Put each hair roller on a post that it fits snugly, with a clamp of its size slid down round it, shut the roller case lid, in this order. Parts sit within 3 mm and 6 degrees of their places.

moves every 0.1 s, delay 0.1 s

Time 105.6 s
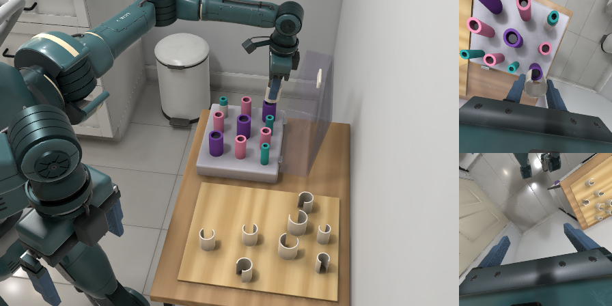C546 R456653346500600500551501586110e388611315 L528727522488599502505499600041e459668531

L499510501
L499509501
L499507500
L499505499
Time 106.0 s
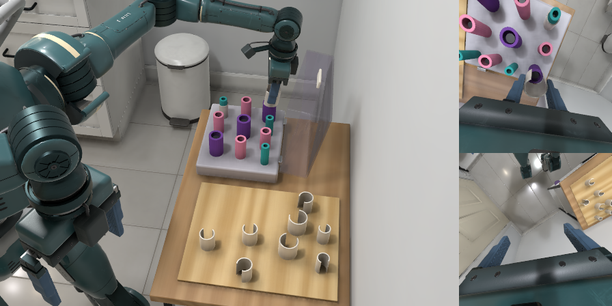C546 R456653346499600500551501586110e388611315 L527731522488599502505499600041e459668531

L499503500
hold
L500500500
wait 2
L500502500499500497500
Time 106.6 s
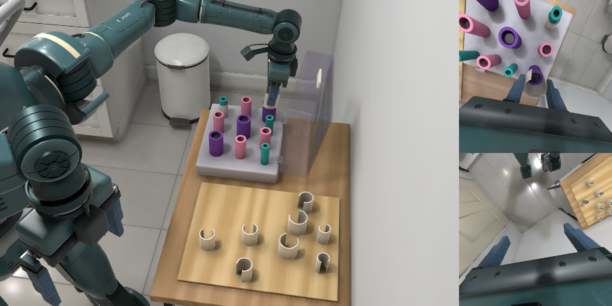C546 R456653346499600500551501586110e388611315 L527731522488599502505499600041e459668531

L499505500499500494500
L498509501499500492500
L499513500499500493500
L500519500499500496500
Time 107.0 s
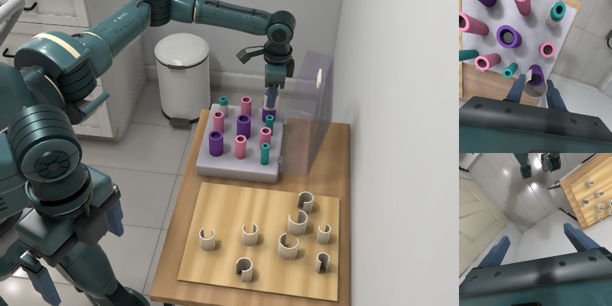C546 R456653346500600500551501586110e388611315 L526734522497600500505500600041e454670533

L500522500
L500520500
L500516500500500499510
L500510500
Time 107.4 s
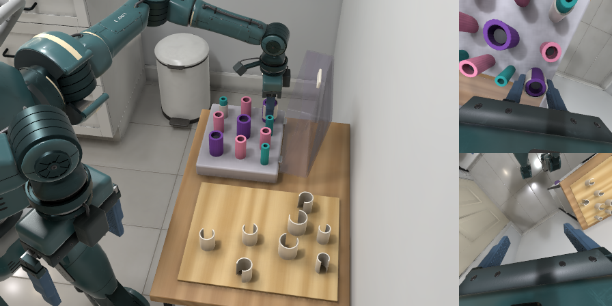C546 R456653346499600500551501586110e388611315 L527743522499600500505500600041e455669533

L500505500
hold
hold
hold
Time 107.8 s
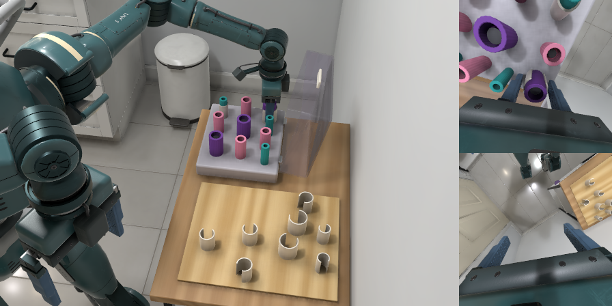C546 R456653346500600500551501586110e388611315 L526745522500600500505500600051e455669533

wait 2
L500497500
L500492500
L500482500500499500500
L500471499500498500500
L498466494500497500500
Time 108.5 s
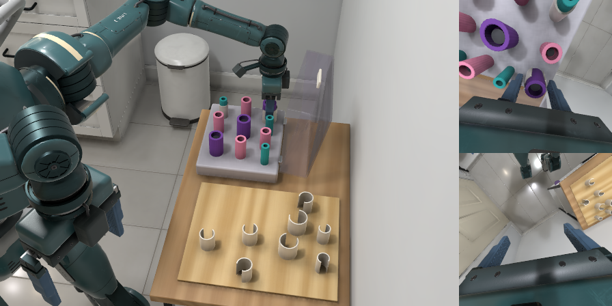C546 R456653346499600500551501586110e388611315 L527739522500600500504500600051e453669534

L496467487500495500495e494504502
L493478474500494501500e497503501
L490490462500494501500e499502500
L487500454500494500500
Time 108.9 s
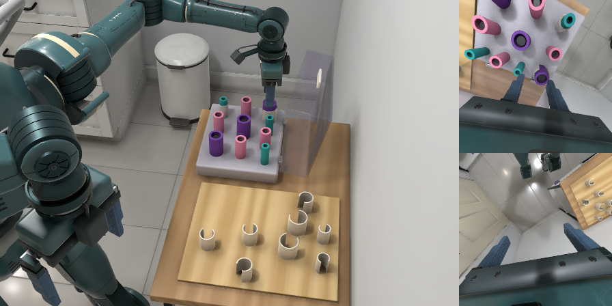C546 R456653346499600500551501586110e388611315 L524728514500600500497500600046e452670534

L486504451500493500500
L486505451500493500500
L487505450500494500500
L488506449500494500500
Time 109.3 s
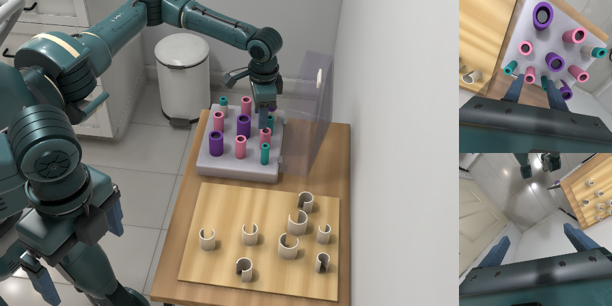C546 R456653346499600500551501586110e388611315 L518729492500600500487500599046e455669532

L490507449499493500500
L494508449499493500500
L501508451499494500500
L512510454500494500500
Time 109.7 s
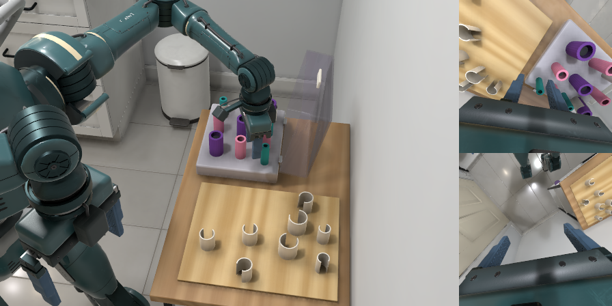C546 R456653346500600500551501586110e388611315 L515732467500600500476500597046e468666525

L522512460500493500500e537491467
L534513471499493500500e533492466
L543513483499494500500
L546513491499495500500
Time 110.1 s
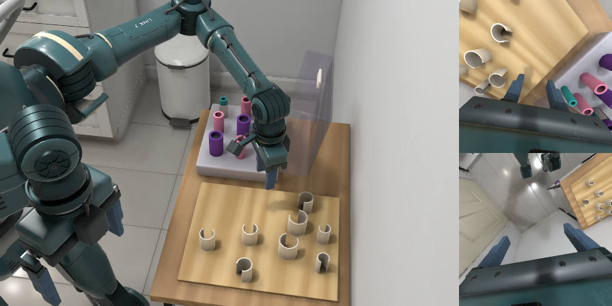C546 R456653346499600500551501586110e388611315 L528738454499600500466500594046e483664510

L543513495500495499500
L534512497500497499500
L524510498
L514507500
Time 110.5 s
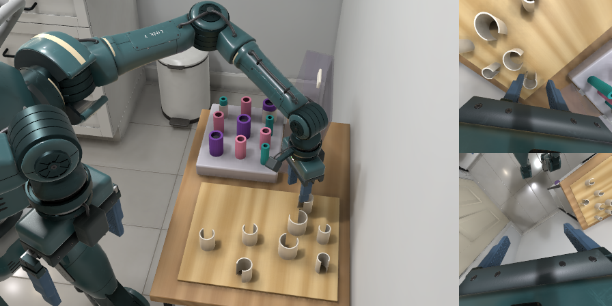C546 R456653346500600500551501586110e388611315 L542743452500600500462500592046e490665500

L506504501
hold
hold
hold
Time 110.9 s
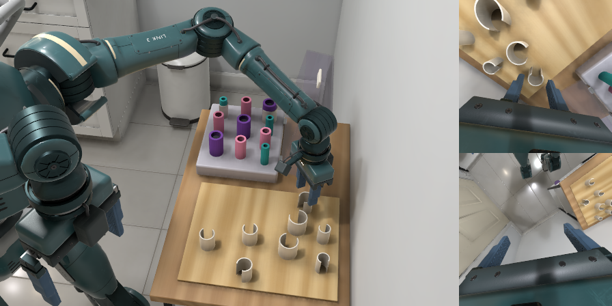C546 R456653346500600500551501586110e388611315 L545745452500600500462500592046e490666499

L501508501
L501516502
L500519502
L500518500500500500480
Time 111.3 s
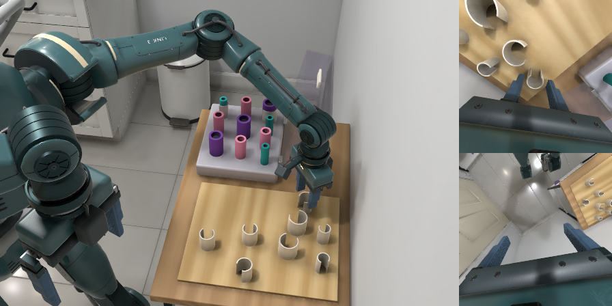C546 R456653346499600500551501586110e388611315 L545750452500600500462500592046e491668498

L500512500
L500506500
hold
hold
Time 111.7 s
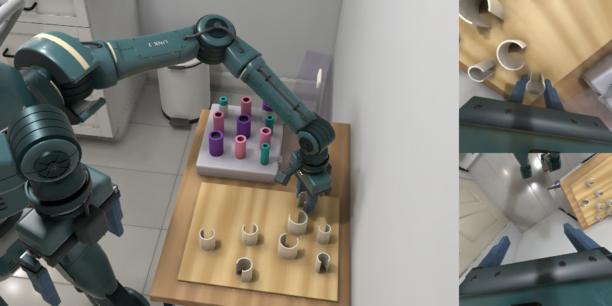C546 R456653346500600500551501586110e388611315 L545753452500600500462500592033e491669497

hold
L500502500500500500490
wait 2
L500498500e500495500
L500493500
L500479500500501500500
L499466501500503501500
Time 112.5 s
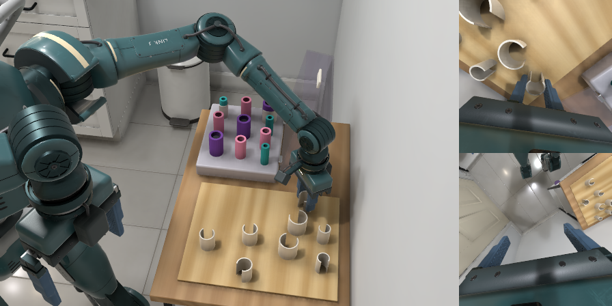C546 R456653346499600500551501586110e388610315 L545751452500600500462500592033e491667498

L500455500500505501500
L499449500500507502500
L498445501500509502500
L494448502500509502500e495482506
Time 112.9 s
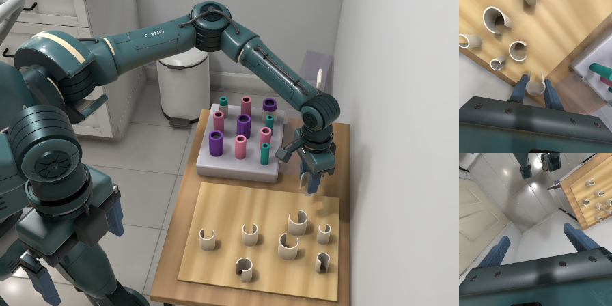C546 R456653346499600500551501586110e388610315 L545730453498600500470500595033e489661502

L484458506501509502500
L473471511501509502500
L463488519500509502500
L458501526499509503500
